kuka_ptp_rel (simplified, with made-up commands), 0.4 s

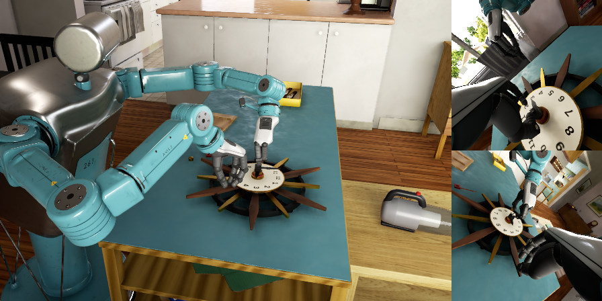R joints 109 39 -67 104 79 -76 19, 618 -101 143, 0 0 -100, 71 70 0, 7, tips 15 36 124, 24 58 125, 6 57 125. L joints 117 27 -87 65 119 -71 -52, 673 98 94, 0 0 -100, -7 100 0, 12, tips 19 -28 106, 18 -64 107, 6 -44 63. Torso joints 56. Base. Camera 772 -893 655, -18 87 -47, 98 21 1

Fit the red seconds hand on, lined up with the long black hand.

R: PTP_REL {A1 0.04, A2 -0.05, A3 -0.01, A4 0.01, A5 -0.01, A6 -0.04, A7 0.05}
R: GRIP(6.3)
L: PTP_REL {A1 3.14, A2 10.08, A3 -0.79, A4 13.20, A5 0.63, A6 0.20, A7 4.87}
L: GRIP(16.7)
L: SET_index({index_x -0.4, index_y -1.6, index_z 0.1})
L: SET_middle({middle_x 0.0, middle_y 0.6, middle_z 7.6})
